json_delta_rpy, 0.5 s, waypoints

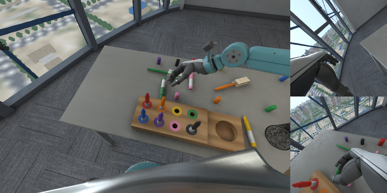R 460 -180 100, -30 79 -54, 86 -2 -51, 28, tips 15 26 125, 21 68 125, 4 69 126. L 560 410 220, 14 -3 -99, -98 17 -14, 96, tips 15 12 123, 21 -106 124, 4 -106 125. Base. Head -10 60. Camera 163 -12 526, 50 -9 -86, -18 -98 0

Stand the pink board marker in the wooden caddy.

{"right": {"position": {"x": 49.8, "y": -31.7, "z": -6.8}, "rotation": {"roll": -21.8, "pitch": 6.7, "yaw": -28.5}, "thumb": {"thumb_x": 0.1, "thumb_y": 0.0, "thumb_z": 0.2}, "index": {"index_x": 0.0, "index_y": -0.7, "index_z": 0.2}, "middle": {"middle_x": 0.0, "middle_y": -0.8, "middle_z": -0.5}}, "left": {"position": {"x": -0.3, "y": -0.1, "z": 0.2}}, "base": {"forward": -0.1, "left": -0.2, "turn_left": 0.0}}
